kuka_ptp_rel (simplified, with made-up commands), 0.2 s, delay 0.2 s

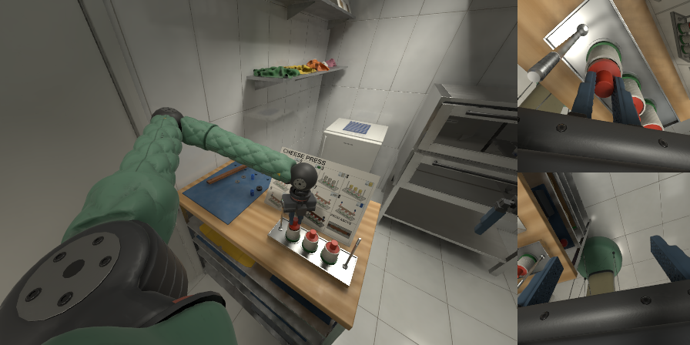R joints 92 53 -81 118 -84 98 -114, 670 -214 1200, 0 0 -100, 0 -100 0, 110. L joints 97 62 -110 134 -98 78 119, 545 251 1015, 0 0 -100, 72 -69 0, 21. Torso joints 764. Base. Head 42 34. Camera 129 60 1542, 61 55 -57, 67 -74 -1

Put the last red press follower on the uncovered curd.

R: PTP_REL {A1 0.05, A2 -0.01, A3 0.03, A4 -0.04, A5 0.06, A6 0.05, A7 -0.02}
L: PTP_REL {A1 0.41, A2 -0.31, A3 -1.21, A4 -0.18, A5 -0.41, A6 -0.79, A7 0.17}
L: GRIP(17.0)
SET_torso({t1 -0.8})
